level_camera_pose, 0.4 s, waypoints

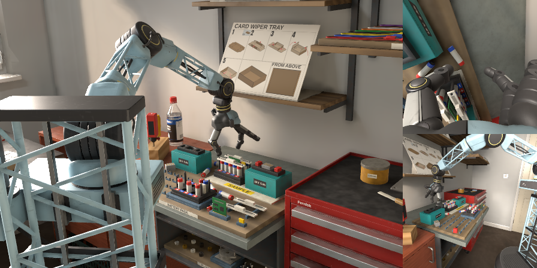R 87 669 1876, 10 98 15, 90 -15 41, 69, tips 0 -49 176, 30 123 159, 0 43 178, -30 125 157. Base. Camera 1633, -1 31 95, 100 4 0
R522667719510598515590485541069t500500500i500500500m500500500r500500500 B500500500

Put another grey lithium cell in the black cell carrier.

R523668720512598516599489493076t500499500i500502498m500504500r500499500
